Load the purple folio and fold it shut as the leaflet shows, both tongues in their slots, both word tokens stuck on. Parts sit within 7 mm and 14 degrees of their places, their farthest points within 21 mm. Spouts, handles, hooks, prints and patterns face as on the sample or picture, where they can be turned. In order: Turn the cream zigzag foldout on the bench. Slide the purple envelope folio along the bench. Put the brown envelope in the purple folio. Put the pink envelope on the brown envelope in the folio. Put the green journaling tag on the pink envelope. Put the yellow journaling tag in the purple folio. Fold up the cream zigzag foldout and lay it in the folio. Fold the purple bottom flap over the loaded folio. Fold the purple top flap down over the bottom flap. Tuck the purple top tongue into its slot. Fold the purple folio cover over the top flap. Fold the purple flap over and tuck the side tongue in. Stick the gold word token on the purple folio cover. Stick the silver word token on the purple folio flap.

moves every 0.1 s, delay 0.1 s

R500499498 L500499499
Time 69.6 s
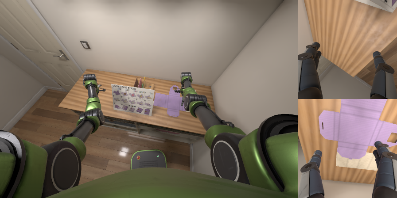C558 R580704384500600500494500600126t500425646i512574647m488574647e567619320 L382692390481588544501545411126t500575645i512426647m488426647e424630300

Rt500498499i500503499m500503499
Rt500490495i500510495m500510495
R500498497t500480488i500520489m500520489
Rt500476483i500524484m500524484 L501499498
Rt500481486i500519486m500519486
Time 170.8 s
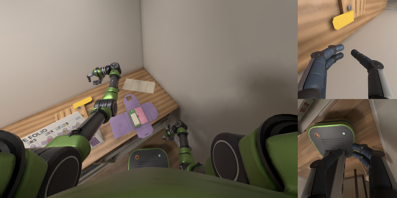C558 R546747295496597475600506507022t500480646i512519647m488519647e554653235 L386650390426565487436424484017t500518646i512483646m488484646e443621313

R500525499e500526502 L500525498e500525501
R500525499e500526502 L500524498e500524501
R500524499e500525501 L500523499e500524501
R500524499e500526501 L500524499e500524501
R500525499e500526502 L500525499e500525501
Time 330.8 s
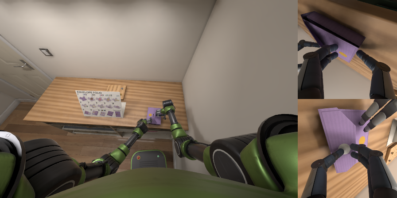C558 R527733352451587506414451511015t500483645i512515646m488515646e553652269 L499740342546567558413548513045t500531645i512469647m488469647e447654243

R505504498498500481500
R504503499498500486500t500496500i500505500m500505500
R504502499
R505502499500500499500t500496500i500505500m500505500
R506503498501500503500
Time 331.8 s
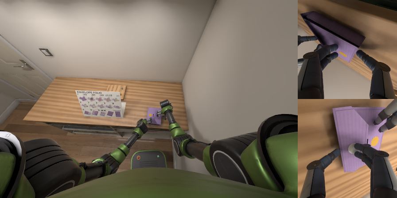C558 R533737351461592505409460512036t500473645i512526646m488526646e553651270 L499740342546567558413548513045t500531645i512469647m488469647e447654243

R509508497502500515500t500496500i500504500m500504500
R508508498502500516500
R502505499502500514500
R496501500502500510500
R490497501501500502500
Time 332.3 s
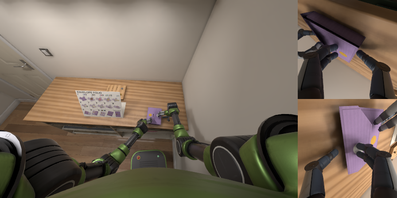C558 R534740351442581507420442511044t500469645i512530646m488530646e555652269 L499740342546567558413548513045t500531645i512469647m488469647e446654243

R487495500500500496500
R485495501499500491500
R486497501499500490500
R490498501499500491500
R494499500
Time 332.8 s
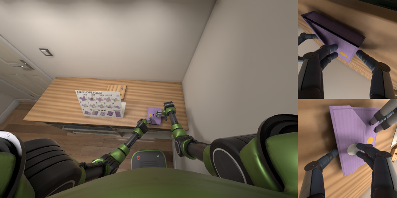C558 R529739352451587507414450511044t500469645i512530646m488530646e553651270 L499740342546567558413548513045t500531645i512469647m488469647e447654243

hold
hold
hold
R498500499499500495500
R496501500499500490500
R494502500499499488500
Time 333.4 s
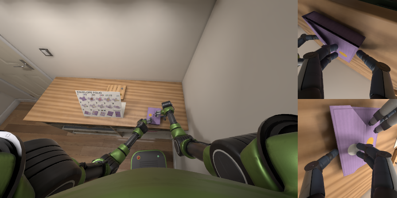C558 R528739352455589506412455512044t500469645i512530646m488530646e552651271 L499740342546567558413548513045t500531645i512469647m488469647e447654243

R494502500499500489500
R495502500499500490500
R496501500499500490500
R497501499499500493500
R498501499499500497500
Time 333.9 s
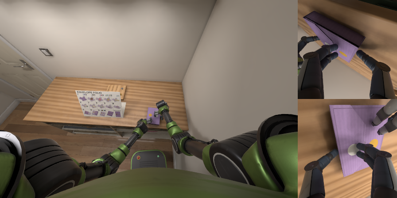C558 R527740352469595504406468512045t500469645i512530646m488530646e549650274 L499740342546567558413548513045t500531645i512469647m488469647e447654243

R502501499500500506500t500501500i500500501
R504499498501500514500
R506497498502500518500
R507495498503500518500
R505496498503500513500
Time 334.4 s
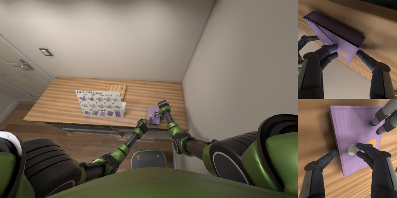C558 R527740352459591505409459512044t500469645i512530647m488530646e551651272 L499740342546567558413548513045t500531645i512469647m488469647e447654243

R503498498502500508500
hold
hold
hold
hold
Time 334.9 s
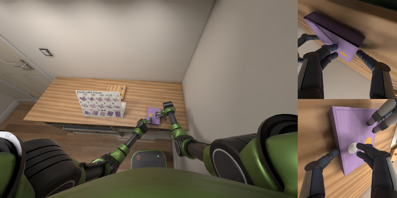C558 R528739352448585507415448510044t500469645i512530647m488530646e553651270 L499740342546567558413548513045t500531645i512469647m488469647e447654243

R504496499500500499500 L496496499500499500500
R507491499499500497500 L493491499500498500500
R507483498 L493482499
R504477498 L495476499
R502475499500500499500 L497474500
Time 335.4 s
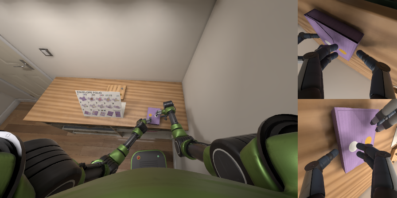C558 R530735352450587506414450511044t500469645i512530647m488530646e554652268 L497736342545568559413548511045t500531645i512469647m488469647e445654240

R501477499 L498476499
R501484499 L500483500
R500491499
hold
hold
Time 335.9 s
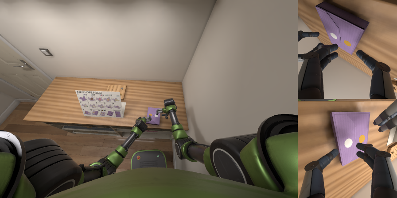C558 R530728352451587506414451511044t500469645i512530647m488530646e554652266 L497728342545568559413548511045t500531645i512469647m488469647e444654239

R500499499
hold
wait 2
Lt500507502i500494502m500494502
Lt500521504i500480504m500481503
Lt500531502i500471502m500466501
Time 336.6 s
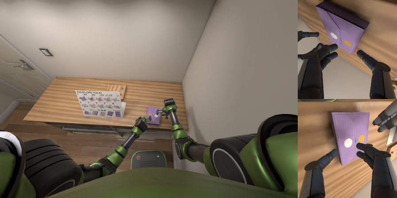C558 R530728352451587506414451511044t500469645i512530647m488530646e554652266 L497728342545567559413548511059t500539648i512462649m488463649e444654238

Lt500535498i500464498m500465498
Lm500478497
Lt500514497m500487497
hold
hold
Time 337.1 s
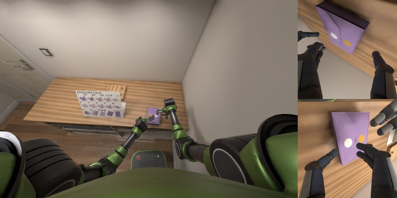C558 R530728352451587506414451511044t500469645i512530647m488530646e554652266 L497728342545567559413548511126t500575646i512427647m488427647e444654238

R500500487498498499500 L492494508500498502500t500496500i500503500m500504500
R501500473496497498500 L484488517500496503500t500488500i500511500m500512500
R501503454493495498500 L478481526500495504500m500512500
R501506441490494497500 L476478531500495504500t500489499i500510499m500511499
R501511432488493497500 L477475535502495503500t500489499i500509499m500511499
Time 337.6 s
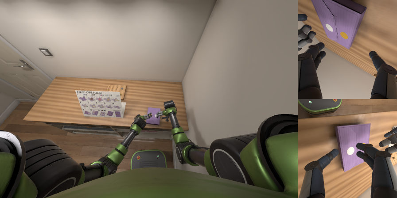C558 R531729338453588497412454510044t500469645i512530647m488530646e555653258 L490723350539569561411544507106t500563646i512439647m488440647e446654241

R501516431486494497500 L479474537503495502500t500489500i500510500m500512500
R501524432486495497500 L481472538504495501500t500488500i500511500m500513500
R500531436486496498500 L482472538504495501500t500487498i500512500m500513495
R499538439486498498500 L482472537505495500500t500488494i500511496m500512491
R497544443487499499500 L482471537506495500500t500487487i500511490m500513485
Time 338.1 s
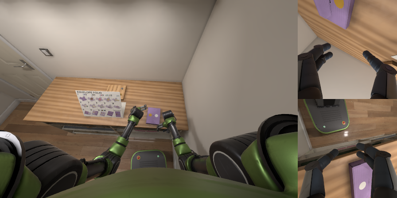C558 R531738312457588478410459512044t500469645i512530647m488530646e557654247 L482713365534567566410543503073t500546644i512453647m488458644e448654248

R496548447488501501500 L482471536506496500500t500488487i500513485m500511489
R495548453491502502500 L482470536507496500500t500489490i500511488m500511493
R495541462493503502500 L481471535507496499500t500490495i500511493m500503498
R495531472496503502500 L480470534507496499500t500498498i500505497m500505499
R497518484 L479470534507496500500t500496499i500504499
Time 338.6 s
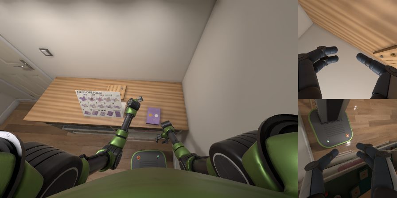C558 R529758291456583465410460520044t500469645i512530647m488530646e557654246 L474700382530560574410543501038t500528630i512472631m488473631e450653256

L478470533507496500500t500498499i500501499m500502499
R500502498500500500500 L477470532507495500500t500494498i500503499m500503499
L475470531507495500500t500499500i500501500m500501500
R500499499 L474470530507495500500t500496498i500504499m500504499
L473470529507495500500t500501501i500501501m500500501
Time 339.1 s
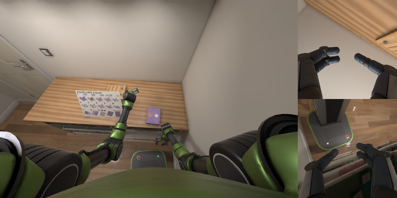C558 R529761288454582465411460521044t500469645i512530647m488530646e557654247 L463685398524551582410543499031t500524628i512475630m488477630e450650267

L471471527506495500500
L469471527506495500500
L467473525506494500500
L465473524505494501500
L463475521505494501500
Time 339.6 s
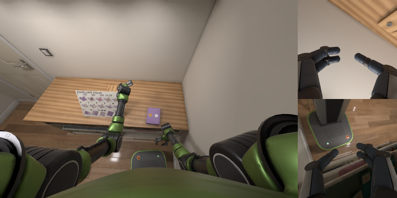C558 R529761288455582465411460521044t500469645i512530647m488530646e557654247 L451675409518544588410544497031t500525629i512476631m488477631e449648274

L460477519504493501500
L458479516503492501500
L456482514502492501500
L454486510501492501500
L453490507500491501500
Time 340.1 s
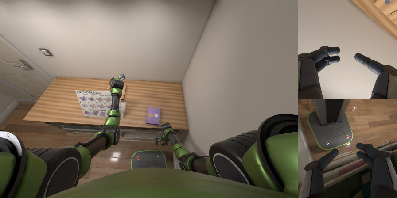C558 R529761288455582465411460521044t500469645i512530647m488530646e557654246 L430665418507540591410543488031t500525629i512476631m488477631e445645283

L457492504500492501500
L464494502499493501500
L477496500
L489498499
L498499499500499500500
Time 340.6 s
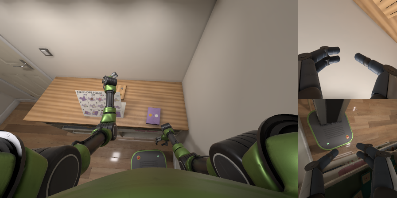C558 R529761288455582465411460521044t500469645i512530647m488530646e558654246 L416663419499541591411541480031t500525629i512476631m488477631e442643286

hold
L501499499
B500500499
B502501491
B504504477
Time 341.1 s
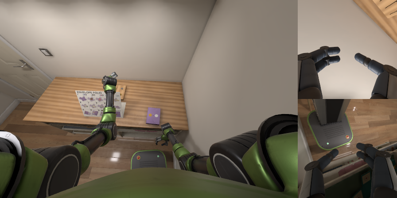C558 R529761288455582465411460521044t500469645i512530647m488530646e557654247 L416663419498541591411542480031t500525629i512476631m488477631e442643287

B507507461
B509509447
B511510438
B512510433
B513510433
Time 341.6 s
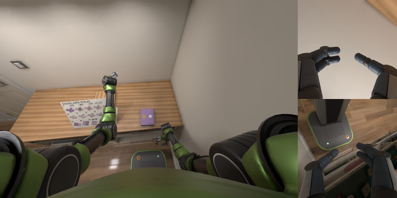C558 R529761288455582465411460521044t500469645i512530647m488530646e558654248 L416663420498541591411542480031t500525629i512476631m488477631e441643285

B512510437
B510509445
B507506457
B504504472
B502502488
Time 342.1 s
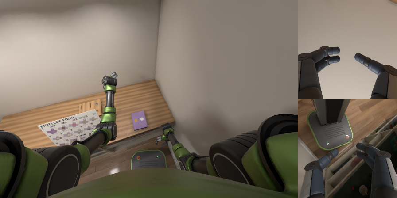C558 R529761287455582465411460521044t500469645i512530647m488530646e558654245 L416663419498541591411542479031t500525629i512476631m488476631e442643286

B502502490
B503505478
B506510461
B508513448
B510514439
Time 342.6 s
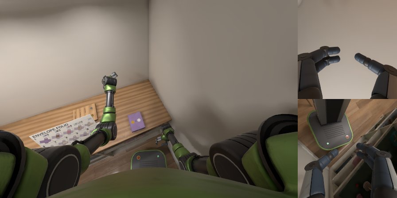C558 R529761288454582465411460521044t500469645i512530647m488530646e557654247 L416663420498541591411542480031t500525629i512476631m488476631e441643287

B511515433
B512516432
B511515436
B509513444
B507510455
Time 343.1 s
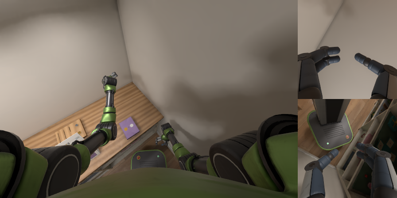C558 R529761287455582465411460521044t500469645i512530647m488530646e558654246 L416663419498541591411542479031t500525629i512476631m488476631e442643286

B504507469
B502503486
hold
hold
hold
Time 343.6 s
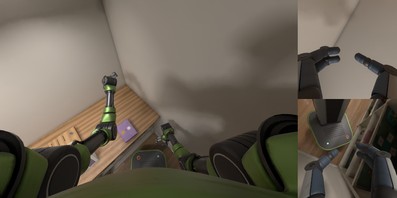C558 R529761288455582465411460521044t500469645i512530647m488530646e557654246 L416663419498541591411542479031t500525629i512476631m488476631e442643286

hold
hold
R500501499 L500501499
R500507499e500507501 L500506499e500507501
R500516499e500516501 L500515498e500516501
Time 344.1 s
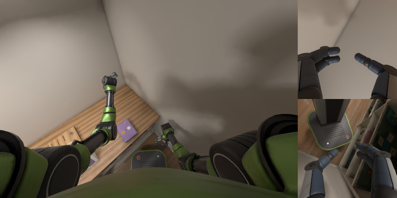C558 R529761288455582465411460521044t500469645i512530647m488530646e557654246 L416663419498541591411542479031t500525629i512476631m488476631e442643286

R500524499e500524502 L500523498e500523501
R500527499e499526502 L500527499e500526501
R500526499e500526501 L501525499e500525501
R500520499e500523499 L501519499e500522501
L501510499
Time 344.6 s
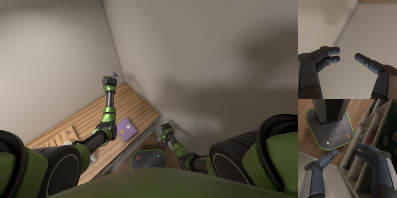C558 R529762288455582465411460521044t500469645i512530647m488530646e557653247 L416664419498541591411542479031t500525629i512476631m488476631e442642286

hold
hold
hold
hold
L498500498499499500500
L491506491496497500500
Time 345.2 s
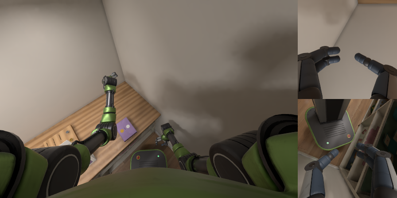C558 R529761288455582465411460521044t500469645i512530647m488530646e557654246 L416663419498541591411542480031t500525629i512476631m488476631e442643287

L481513482491494500500
L470522470486489501500
L461529460482486500500
L457533453479484500500
L456534449478484498500
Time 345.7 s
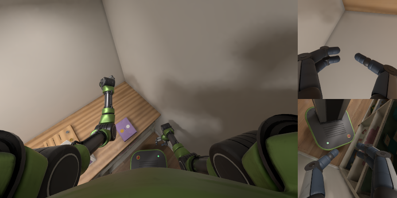C558 R529761288455582465411460521044t500469645i512530647m488530646e557654246 L405672408487557581415536461031t500525629i512476631m488476631e440644285

L457533447478484498500
L457532446478484497500
L458530445479485496500
L459529444480485494500
L459528442482485494500
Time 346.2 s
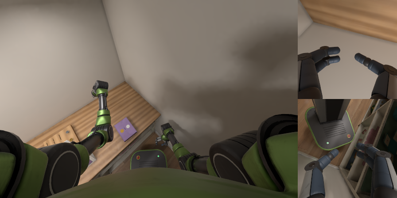C558 R529761288455582465411460521044t500469645i512530647m488530646e557654246 L385687384474580554429522433031t500525629i512476631m488476631e435644283

L458527442483485493500
L458526441484485493500
L458524441485486492500
L458522439486486492500
L458520438488486491500
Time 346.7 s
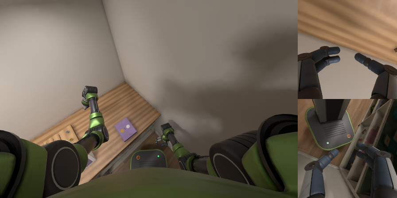C558 R529761288455582465411460521044t500469645i512530647m488530646e558654246 L367699358475593527448510415031t500525629i512476631m488476631e427644280

L459519437489485491500
L460518436491485491500
L462517435492485491500
L463516433493486491500
L465514432494486492500
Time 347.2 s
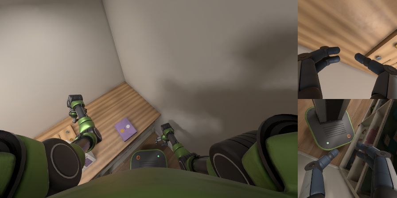C558 R529761288455582465411460521044t500469645i512530647m488530646e558654247 L349708330485599508469503405031t500525629i512476631m488476631e417642276

L467513431495485492500
L470512430496485492500
L473510432497486493500
L479508444497489494500
L486505459498492496500
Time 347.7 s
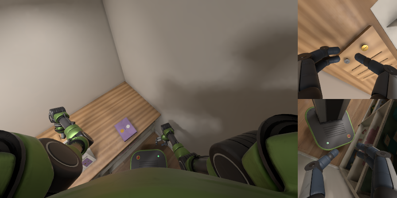C558 R529761288455582465411460521044t500469645i512530647m488530646e558654247 L336714303496600500489500401031t500525629i512476631m488476631e409641270

L492503475499495498500
L496501486
hold
L501499498499499500500
hold
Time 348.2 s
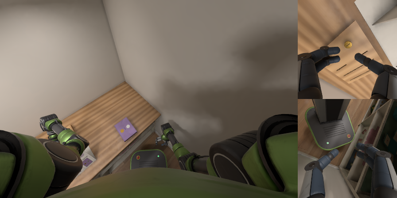C558 R529761288455582465411460521044t500469645i512530647m488530646e558654247 L332716291500600499497499400031t500525629i512476631m488476631e405641267

hold
hold
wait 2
L502498499
hold
hold
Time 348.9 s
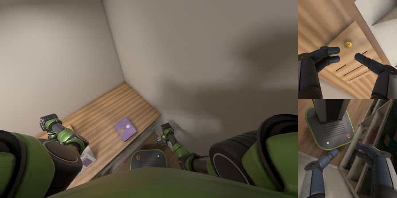C558 R529761288455582465411460521044t500469645i512530647m488530646e558654247 L332715292500600498497498400031t500525629i512476631m488476631e405641267

hold
L501507499
L502515499
L502521499
L502523498
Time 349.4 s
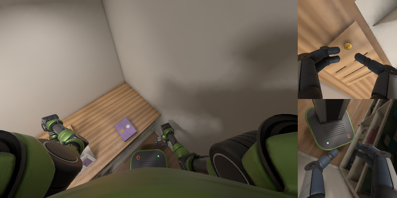C558 R529761288455582465411460521044t500469645i512530647m488530646e558654247 L333720292500600498497498400031t500525629i512476631m488476631e404640268

L502520498
L502516498
L502513499
L501510499
L501506500
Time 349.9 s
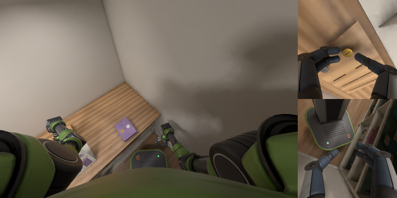C558 R529761288455582465411460521044t500469645i512530647m488530646e558654247 L333728291500600498497498400031t500525629i512476631m488476631e402638269

hold
L501500499
Lt500496500i500504500m500504500
Lt500495500i500505500m500505500
Li500505500m500505500
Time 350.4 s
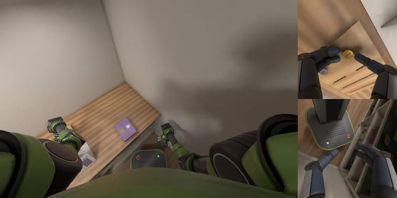C558 R529761288455582465411460521044t500469645i512530647m488530646e558654247 L333729291500600498497498400028t500523629i512478631m488478631e401638270

Lt500495500i500505500m500505500
Lt500495500i500505500m500505500
Lt500495500i500505500m500505500
Lt500501500i500505500m500505500
Li500505500m500505500
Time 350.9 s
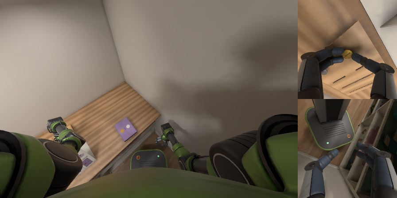C558 R529761288455582465411460521044t500469645i512530647m488530646e558654247 L333728291500600498497498400015t500518630i512485631m488486631e401638270

R501500500 Lt500499500i500501500m500501500
Lt500496499i500500499m500501499
Lt500494498i500501499
Li500501499m500502499
Li500502499m500502499
hold
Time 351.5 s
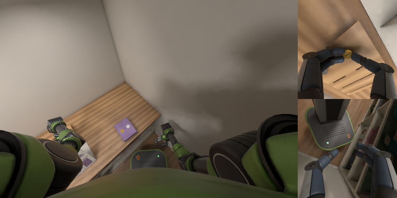C558 R529761288455582465411460521044t500469645i512530647m488530646e558654247 L333728291500600498497498400012t500515628i512486631m488487631e401638270

Lm500503498
Li500503499m500503499
hold
hold
hold
